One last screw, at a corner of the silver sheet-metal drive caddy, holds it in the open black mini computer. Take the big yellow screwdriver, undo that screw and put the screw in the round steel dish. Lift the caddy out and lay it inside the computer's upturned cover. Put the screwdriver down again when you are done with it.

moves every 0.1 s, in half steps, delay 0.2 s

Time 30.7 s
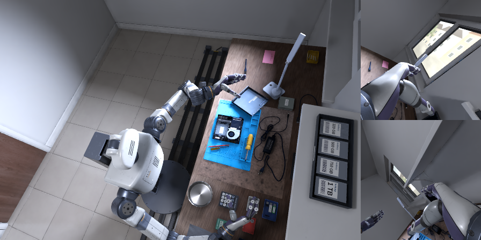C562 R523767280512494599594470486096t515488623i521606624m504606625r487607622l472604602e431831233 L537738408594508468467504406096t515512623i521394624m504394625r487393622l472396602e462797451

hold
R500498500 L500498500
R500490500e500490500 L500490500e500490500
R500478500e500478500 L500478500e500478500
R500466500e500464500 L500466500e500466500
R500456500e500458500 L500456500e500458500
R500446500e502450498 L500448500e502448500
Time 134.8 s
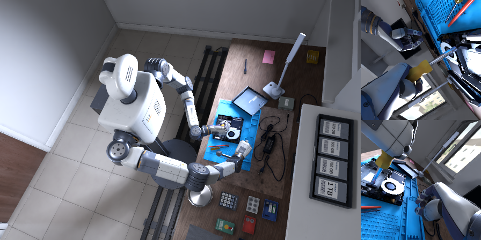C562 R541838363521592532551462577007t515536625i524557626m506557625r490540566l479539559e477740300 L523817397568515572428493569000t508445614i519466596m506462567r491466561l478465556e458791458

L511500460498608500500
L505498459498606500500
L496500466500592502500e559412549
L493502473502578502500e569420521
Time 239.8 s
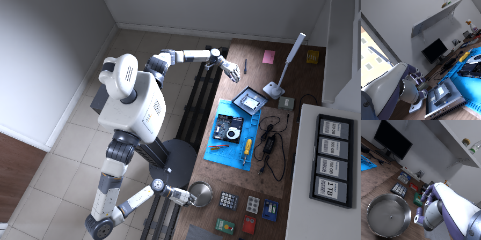C562 R461825287541590485584457467008t517530607i518564608m506544574r490540566l479539559e367750254 L541816472543577453448564557020t515471624i523436625m507435626r490460566l478461559e436768496

done
